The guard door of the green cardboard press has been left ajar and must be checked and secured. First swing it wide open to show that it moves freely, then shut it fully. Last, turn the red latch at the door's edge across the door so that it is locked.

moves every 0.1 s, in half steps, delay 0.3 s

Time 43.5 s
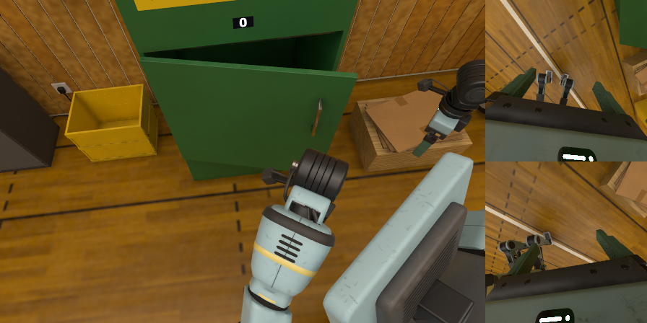C561 R618679363500600500563500578110e686646336 L527662305500600500563500577110e500643241

hold
R492496506501498501500
R480492517505496507500
R462484533508494512500
R446476548511490518500
R433470558512486522500
R425466564514486526500
R423464567515486528500
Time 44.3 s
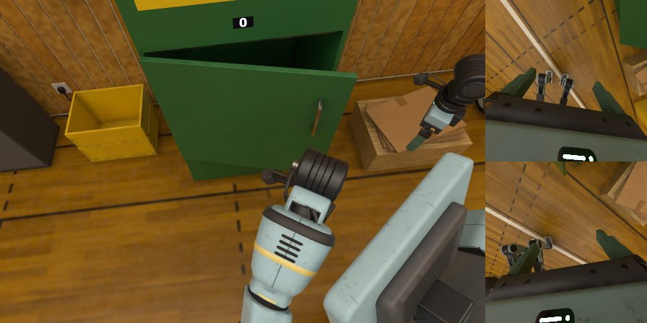C561 R612676368494600504560501580110e684645338 L527662305500600500563500577110e500643241

R423462567517486529500
R423462567517484529500
R424462566518484527500
R428464564518486527500
R433466558517488526500
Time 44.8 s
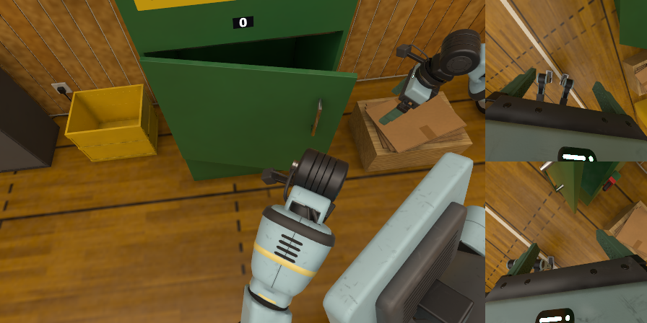C561 R591667385469594514548503588110e674642345 L527662305500600500563500577110e500643241

R446472548512490522500
R461480534509492517500
R477486520506496511500e490496502
hold
R499498501501500501500
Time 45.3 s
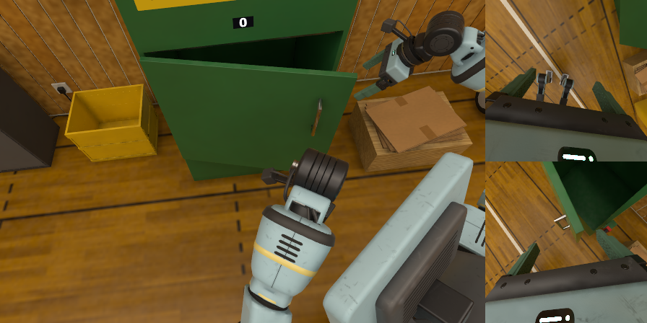C561 R574658400448583520537501593110e664641351 L527662305500600500563500577110e500643241

hold
hold
R494510500500498500500
R486522503501496501500
R475540507501492501500
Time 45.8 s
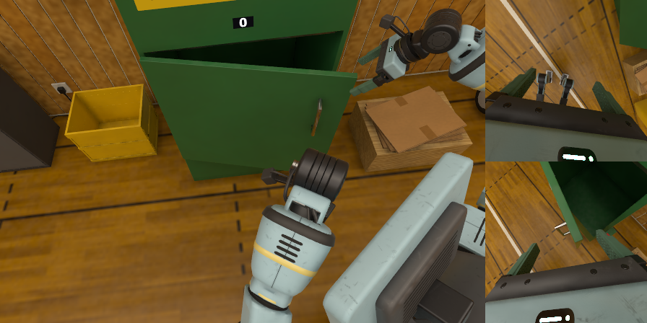C561 R572657402445581521536500593110e663640351 L527662305500600500563500577110e500643241

R465556506501488501500
R462554495503488503500
R463544475503488503500
R472526456503490503500
R480512444501492501500
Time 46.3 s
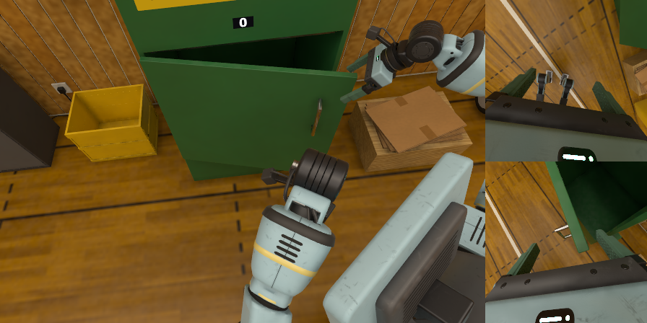C561 R566667403443580518529499596110e661643354 L527662305500600500563500577110e500643241

R484506429503490500500
R480504412504488501500
R477502401506488503500
R472502397507488501500e505476477
R467502397507486501500e495468476
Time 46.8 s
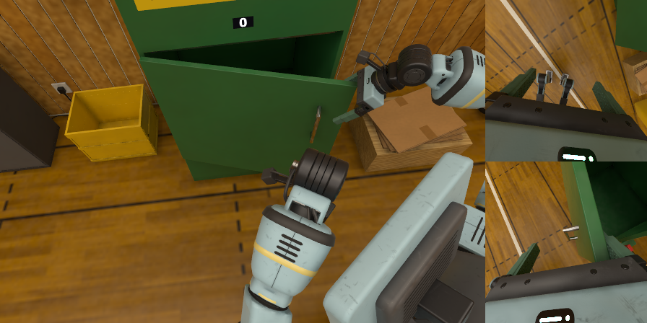C561 R560672388440578515520497598110e663644354 L527662305500600500563500577110e500643241

R460500399509484502500
R456500403510484504500
R452502405510486504500
R448502409510486507500
R445500418510484507500e457464485
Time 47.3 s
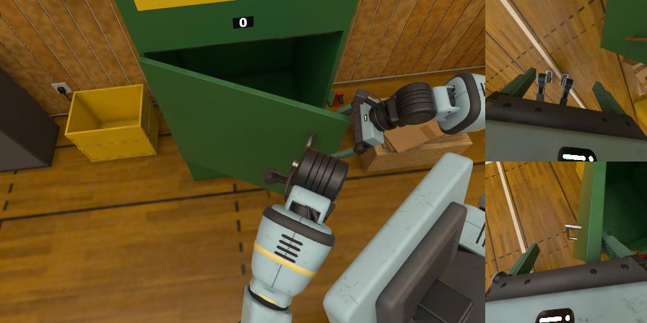C561 R553672363437576514510490599110e664638348 L527662305500600500563500577110e500643241

R452500434509486505500e456482501
R464500454507490504500e466496510
R480502474504494504500e479504511
R492500490
hold
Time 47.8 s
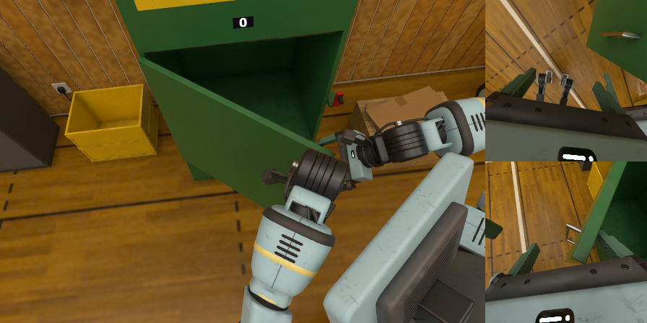C561 R539673339431572512497480598110e653628344 L527662305500600500563500577110e500643241

hold
R510488504500502500500 L495500506506502500500
R522474506500504500500 L492500515511506497500
R540454509500506503500 L488500525518512495500
R553442513502510504500 L487502535527516494500
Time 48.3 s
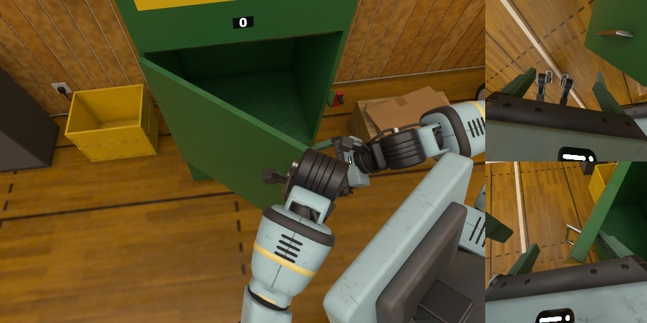C561 R537673337430571512496479598110e651629345 L527662305500600501564499577110e500643241

R560440514500512503500 L493500540531518493500
R557448511499512501500 L498498544532520494500
R551466509497510500500 L505496548531520496500
R544484508497510500500 L512494549531522499500
R540496507497510497500 L521490551530522500500
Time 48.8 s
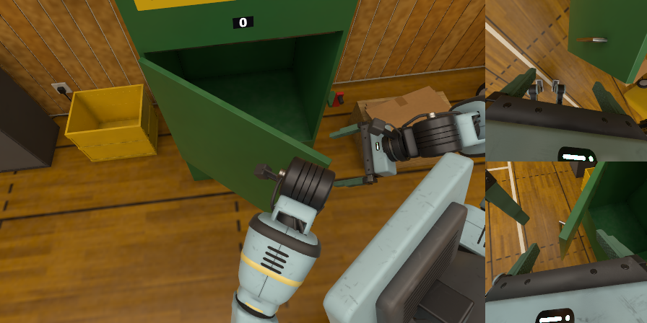C561 R550659340429569518504479598110e662632344 L524662313507597522572480566110e496647239

R537504507496510496500 L528486555529522504500e507520525
R531512507494510495500 L542482557526524507500e520514534
R527518509494508495500 L551482557523522510500e529510537
R519516506496506496500 L547484546517516510500e531510537
R512510505497504497500 L537488531512510508500e525506529
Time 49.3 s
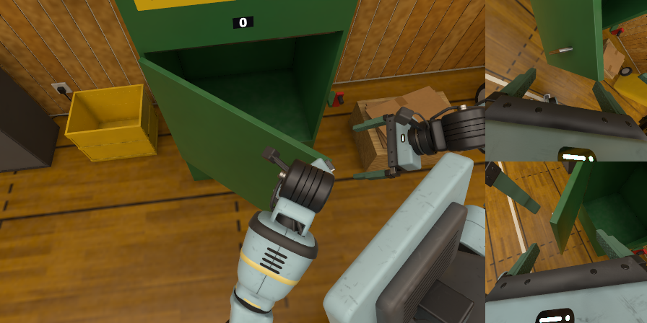C561 R561656342432570522513482598110e671637343 L529659327513588545584466542110e494652242

L519494515
L504498504501502501500
hold
L500500500
L501502501
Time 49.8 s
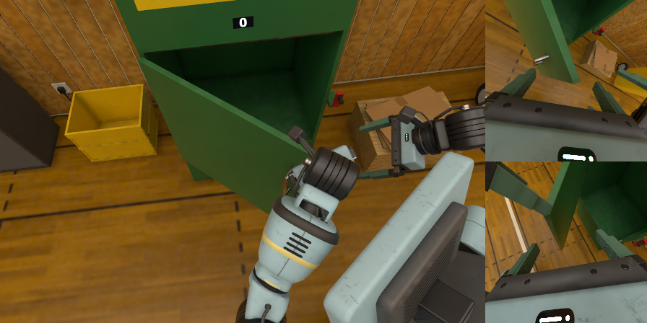C561 R565659343435573523516484597110e673640343 L538656336512583554590468529110e501654250

L505514510
L509532519500500503500
L508550529499498504500
L500562533499498507500
L481556518498498509500
L463544496498500511500
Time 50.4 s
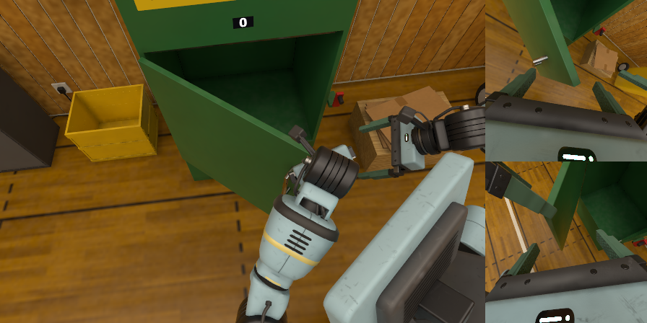C561 R564659343435573523516484597110e673639343 L539660338512584553591469528110e501655251

L450522471498502511500
L444510452496502510500e457500461
L429506435493500510500e448498444
L417504425492500512500e445500436
L411502422494500513500
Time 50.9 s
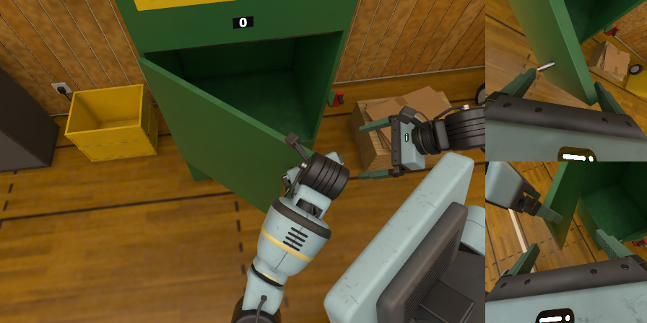C561 R565659343435573523516484597110e673639343 L534671340504585552593478529110e498661251

L409502422495498512500
L409500425495498512500
L407500427495498509500
L406500431496498507500e462510425
L403500434499498507500e467510424
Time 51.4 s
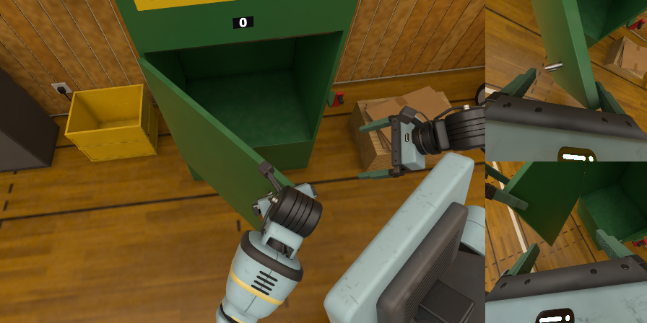C561 R565659343435573523516484597110e673640343 L513672320496587548595489529110e484662234

L402498438502496507500
L402498441500496506500
L401498445502496504500
L400500450504496504500
L397500453506494505500e489514438
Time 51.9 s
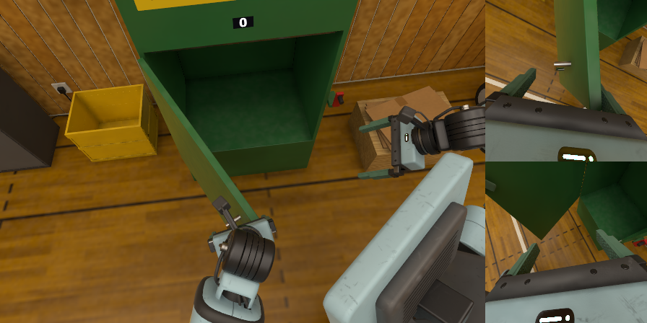C561 R564659343435573522516484597110e673640343 L488671302489587547595496530110e474666214

R500502500 L397500455506494505500
L396500460507494504500
L395500464509494502500
L391498468512492505500
L390498473512492505500
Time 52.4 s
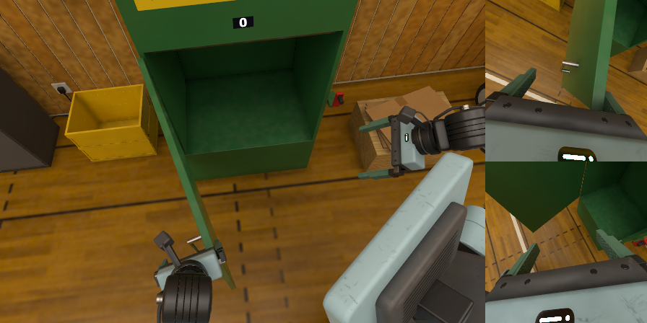C561 R564659343435573523516484597110e673640343 L464671289483585550594499534110e470671198

L390498478513490506500
L386498483515488508500e500504492
L385498487513488509500e501502501
L386498494515488511500e499498516
L390498502516486512500
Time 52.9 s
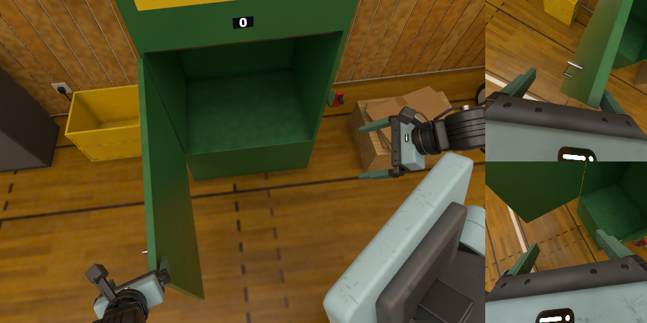C561 R565659343435573523516484597110e673640343 L432671279476579557592499540110e469675191

L397496506516486512500
L420496508512488511500
L447498508509492508500
L473496506
L492498503501498501500
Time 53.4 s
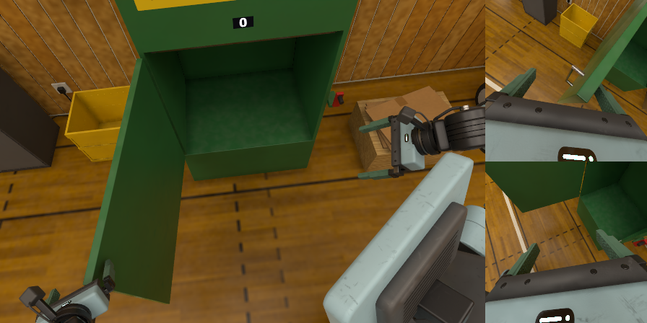C561 R564659343435573523516484597110e673640343 L402670277463568563586501550110e469675196

hold
hold
L517502510499502499500
L535502521497504497500
L550502529496506496500
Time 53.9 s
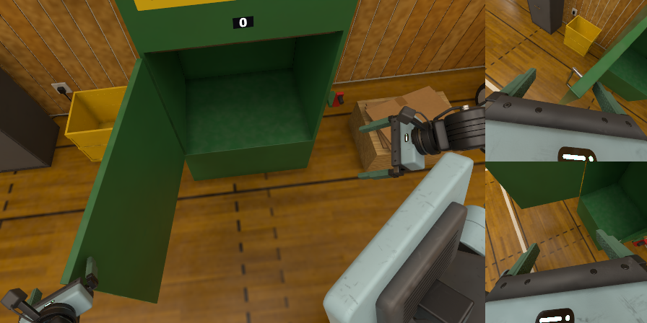C561 R565659343435573523516484597110e673640343 L395670278458564564584502554110e470674200

L557500527496508496500
L566500520494508495500
L574500511493508493500e499500480
L592502503491508492500e499500472
L611502506491510492500e499500472
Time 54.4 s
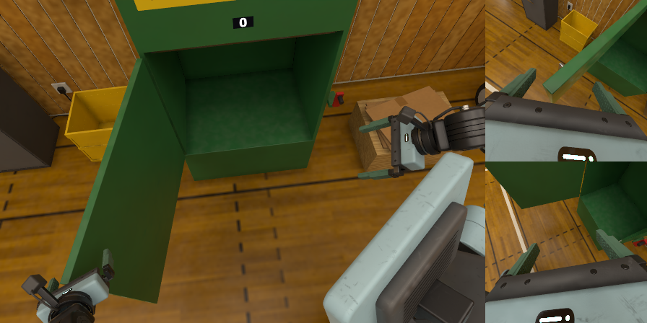C561 R564660343435573523516484597110e673640343 L404670284462567564587501550110e469675200

R502510507497502497500 L618502510490512491500
R502520513497506494500 L619502511488512492500
R501532520494508492500 L617502514490512493500
R503544524491510492500 L617500514493512493500
R504550528490512491500 L616500519493510493500e502486515
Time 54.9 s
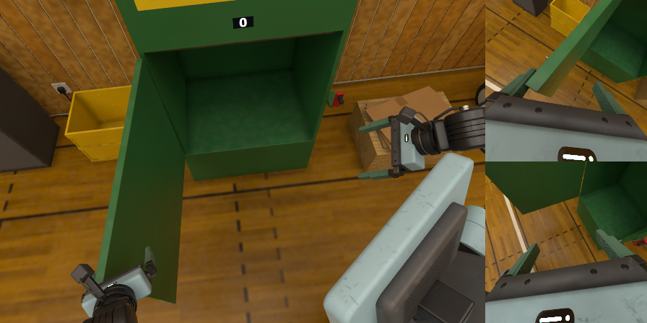C561 R565660343436573522517485597110e673640344 L429670285471574561589499545110e469676193

R506548527490512491500 L616500521491510495500e504484522
R505546524492510490500 L614500526493510496500e506480529
R505548524492510490500 L612498529496510496500
R505550524490512491500 L611500533496510496500
R506552527490512491500 L608500536496510496500
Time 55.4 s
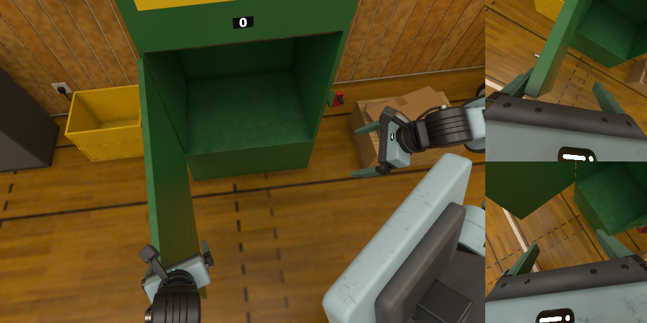C561 R565671350444580522525491596110e671641346 L460671289479579557593498537110e470673195

R506552527492512490500 L607500540497508497500
R505554524492514490500 L605498545498510496500
R507556522492514490500 L604498552500510494500e521478563
R508556521492512490500 L600498556503510494500
R511556518491512492500 L598496562504512493500
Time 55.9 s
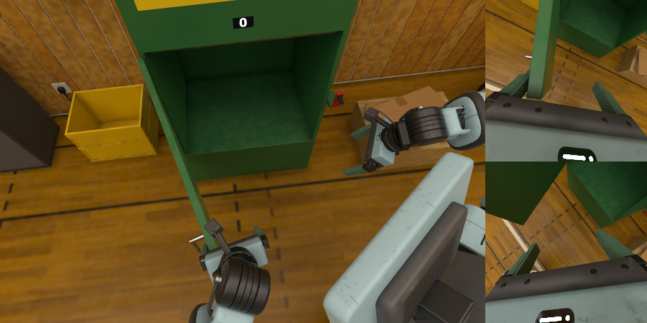C561 R566683356453586521533495594110e669642349 L486671297485582555595496531110e472668208

R512558516491514492500 L594496566507512490500
R512560516494514492500 L591496572509514490500
R513560512495514493500 L587498577512516487500e534500564
R513560506497514494500 L584494580515520484500
R513560504498514496500 L584492580518524484500
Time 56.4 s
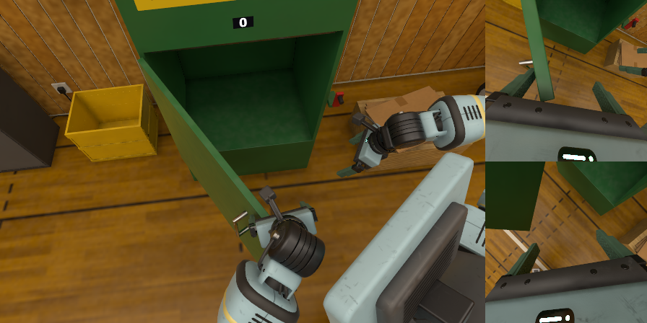C561 R569700362464592519546499589110e665643352 L516670314496581558597490521110e479664227

R513558501500514497500 L586490578521526486500
R513552498503516500500 L589486575523528486500
R508546494506516503500 L590484571523528486500e539522552
R502542491507516504500 L591484572525526487500
R491530495512518505500 L582490580527520492500
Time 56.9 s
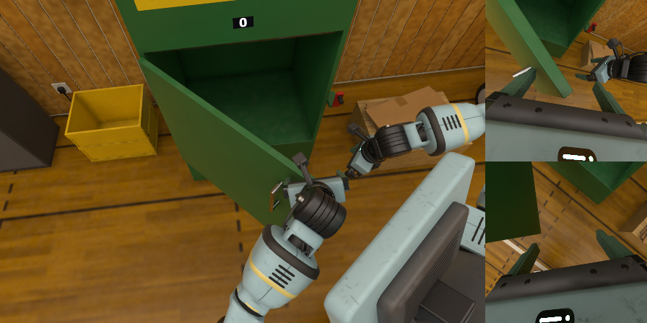C561 R572717364472594521557499582110e662644354 L539668335518572567597476500110e489667244

R476516500516518509500 L570492580525516493500
R462506506522520512500 L541490553522512496500
R453498516523522513500e425482508 L511486518518508498500
R453492525525524514500e436502517 L485482484514504499500
R465490536523524516500e454520523 L476480464510502501500
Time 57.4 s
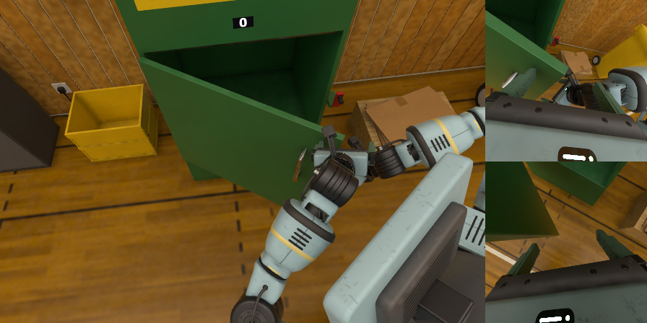C561 R571726362472590534570495572110e653640355 L562665356539554575592470474110e501674259

R488492540520520513500e483530525 L477484466504502501500
R511496545517516510500e509528519 L483488474501502501500
R531500558517518508500 L486492479501502501500
R545500573517520508500 L483490480503500500500
R548500590519522509500 L479492478
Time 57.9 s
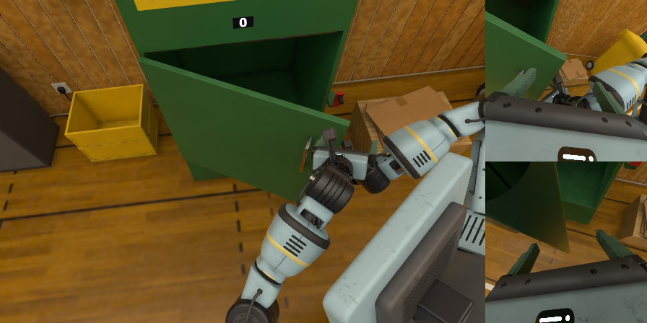C561 R562724370471576558584491554110e639641359 L560661353543545579590473466110e497676256

R552500604522524509500 L479492478
R546500610524524509500 L482494478e482496481
R539502611526522510500 L482494481501500501500e484496482
R534502612529520510500 L484496482e485500484
R528502612529516510500 L484496485
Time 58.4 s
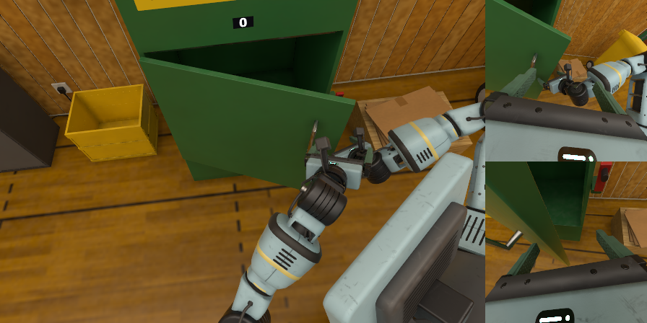C561 R572724391477563575593491536110e649650363 L555658347543544579590474466110e492677251

R519502607527514509500 L485496487
R513502601526512507500e474524517 L487498488
R506500592524510506500e467520516 L487498488
R502500581523506505500e468520514 L488498489
R500500568520504505500e467518513 L491498492500498500500
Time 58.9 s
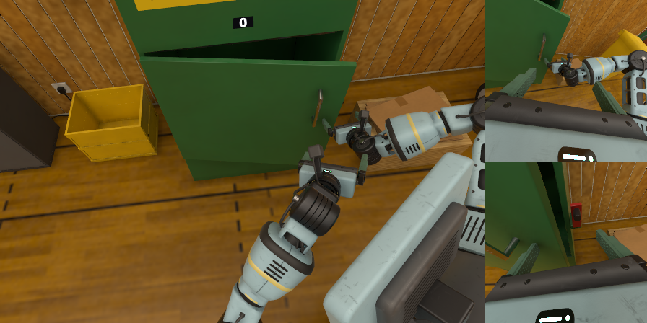C561 R579725418486542589598494519110e650659367 L551657343543543580590475465110e488677247

R497500560516504503500e468518511
R497500548514504502500e472518510 L499500499
R496500540511502502500e475512507
R496500526511500502500e482510505
R497500516510500501500
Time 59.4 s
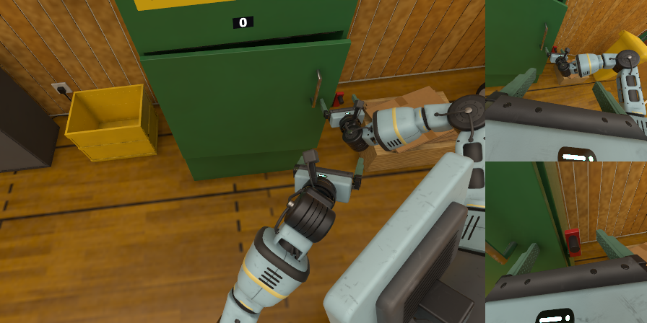C561 R581725442491521597599496510110e642664370 L548656340542543580591475466110e486677245

hold
R498500514
R498500514500504500500
hold
hold
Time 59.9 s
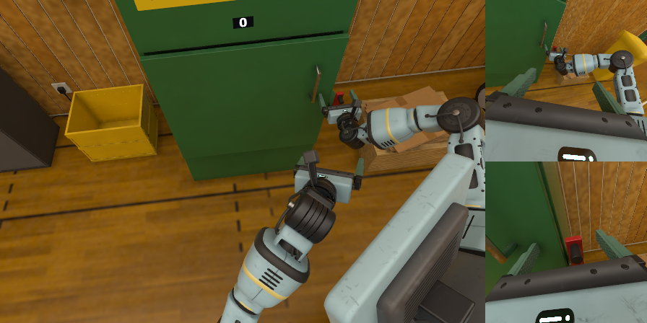C561 R580725447490512599599497510109e638667372 L548656339542543580591475466110e486677245

hold
hold
hold
L499502504
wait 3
R506502500504504501460
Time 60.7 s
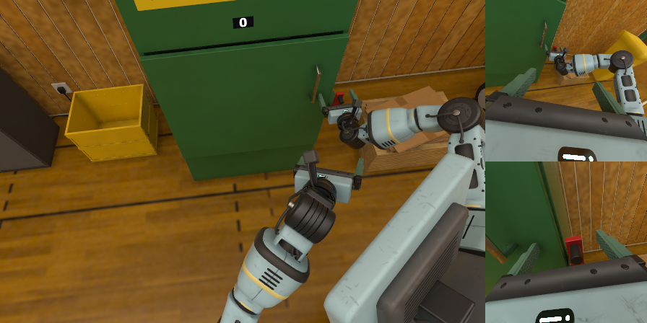C561 R580725447489511599599497511108e639667372 L548656340542543580591475466110e486677245

R515504484509504502460
R521506471510502501460
R520504467510500501460
R512504478507500501461
R504502493
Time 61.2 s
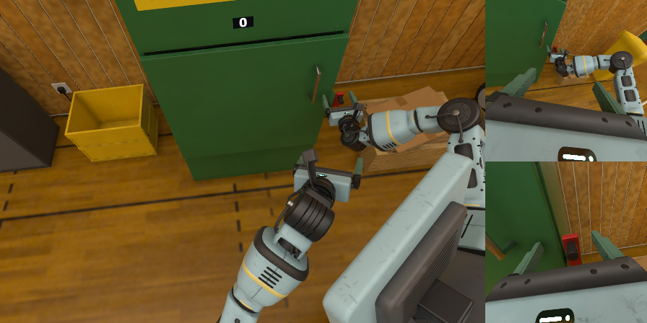C561 R582726445490507599599497510086e640668372 L548657340542543580591475466110e486677245

hold
R500500500500500500460
hold
hold
hold
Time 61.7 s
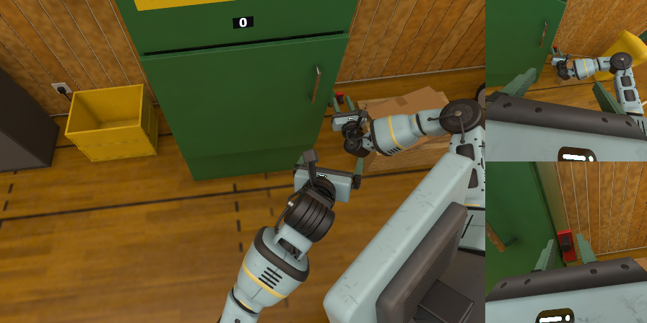C561 R584726441490503599599498510033e642670372 L548656340542543580591475466110e486677245

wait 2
R493502499502500477500
R483502498504500455500
R473508497507500430500e423474498
R467514497507500415500e428486499 L500500500
R467522497508502405500e448514504
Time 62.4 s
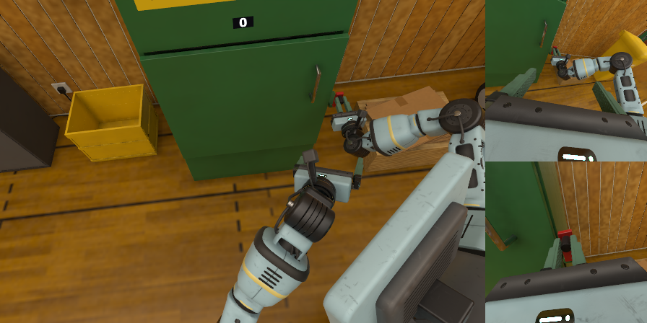C561 R583726441490503599599492511018e640669372 L548656340542543580591475466110e486677245

R470528497509502400500e466530507
R476534497508500402500e481540509
R481536497508500408500e485540511
R489532498508500420500e492538506
R494528497507500436500e493528505
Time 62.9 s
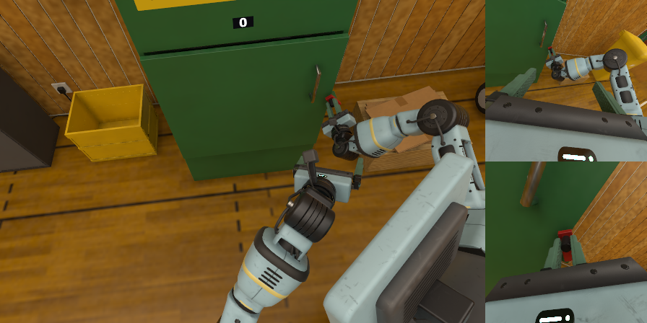C561 R576730441492502600563423507018e626668372 L548656340542543580591475466110e486677245

R499520499505500456500e499526504
R501514499503500470500
R501508499502500486500
hold
hold
